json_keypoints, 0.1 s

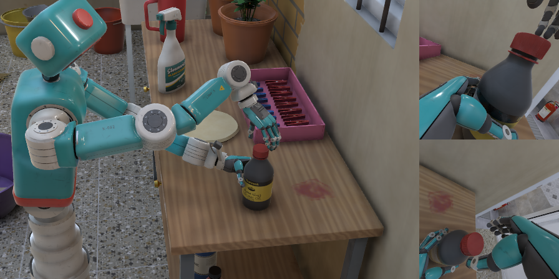R 512 -124 983, 0 0 -100, 73 -68 0, 52, tips 10 0 82, 14 62 83, 3 62 83, -8 62 80, -18 62 71. L 508 -120 868, 42 -87 -24, -90 -44 0, 63, tips 10 12 79, 14 -72 81, 2 -69 82, -8 -67 80, -18 -68 68. Camera 221 -1114 1673, 14 82 -56, 99 -15 3
{"right": {"points": [511.5, -123.4, 1102.8, 485.3, -99.1, 982.8, 537.8, -148.0, 982.8], "thumb": [9.8, 0.4, 82.2], "index": [13.9, 61.6, 82.7], "middle": [2.7, 62.3, 82.7], "ring": [-8.2, 62.3, 80.3], "little": [-18.4, 62.3, 70.8]}, "left": {"points": [457.4, -15.0, 897.6, 470.9, -137.9, 868.4, 545.8, -101.4, 868.4], "thumb": [9.9, 12.0, 79.1], "index": [13.7, -72.4, 80.9], "middle": [2.4, -69.2, 82.2], "ring": [-8.4, -67.2, 80.0], "little": [-18.5, -67.7, 68.2]}}

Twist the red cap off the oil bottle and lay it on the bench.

{"right": {"points": [511.5, -123.5, 1102.8, 485.1, -99.1, 982.8, 537.9, -148.2, 982.9], "thumb": [9.9, 0.0, 81.9], "index": [13.8, 61.4, 82.6], "middle": [2.6, 62.5, 82.7], "ring": [-8.2, 63.0, 80.3], "little": [-18.6, 63.7, 70.5]}, "left": {"thumb": [9.9, 6.6, 81.6], "index": [13.7, -72.4, 81.3], "middle": [2.4, -64.4, 82.7], "ring": [-8.4, -61.1, 80.0], "little": [-18.4, -64.1, 70.2]}}
